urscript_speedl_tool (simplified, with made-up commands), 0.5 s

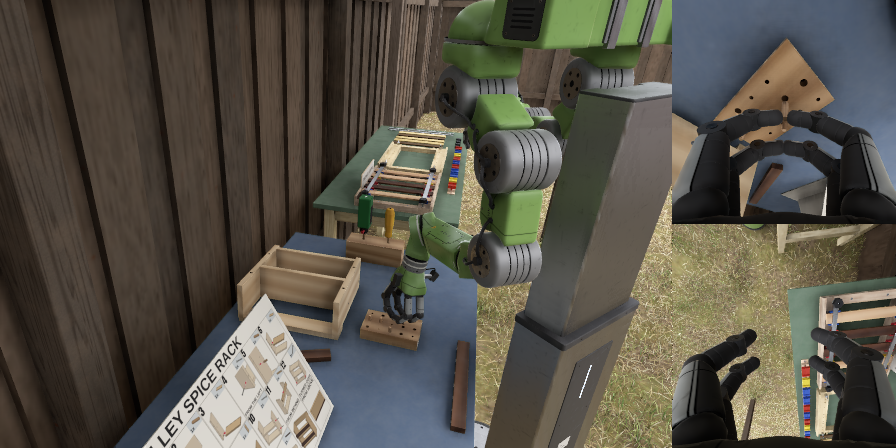R 537 446 1616, -2 100 5, -93 -4 36, 60, tips 19 -38 146, 18 38 147, -18 38 146, -18 -38 147. L 180 726 950, -19 98 -10, 46 0 -89, 3, tips 18 10 131, 18 -9 131, -18 -6 130, -18 6 129. Base. Camera 790, 1 43 90, 100 -3 0

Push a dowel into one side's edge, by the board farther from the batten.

right: speedl(in_tool([0.000, 0.001, 0.000, 0.00, 0.00, 0.00]), a=5)
right: rq_move(134)
right: set_thumb([0.000, 0.000, 0.000])
right: set_index([0.000, 0.000, 0.000])
right: set_middle([0.000, 0.000, 0.000])
right: set_ring([0.000, 0.000, 0.000])
left: speedl(in_tool([-0.025, -0.109, -0.089, -0.16, -0.26, 0.23]), a=5)
left: rq_move(255)
left: set_thumb([0.000, 0.000, 0.000])
left: set_index([0.000, 0.000, 0.000])
left: set_middle([0.000, 0.000, 0.000])
left: set_ring([0.000, 0.000, 0.000])
set_base([0.000, 0.000, 0.000])
